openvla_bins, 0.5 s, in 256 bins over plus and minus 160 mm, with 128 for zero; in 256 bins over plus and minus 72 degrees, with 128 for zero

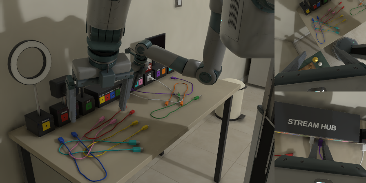R -35 -21 1548, -27 76 59, 64 -32 70, 18. L -104 51 748, -15 73 67, 90 -18 40, 128. Base. Camera 1425, 0 -91 -41

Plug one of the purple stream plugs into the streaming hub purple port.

121 125 133 128 128 128 0 128 128 128 128 128 128 255 128 128 128
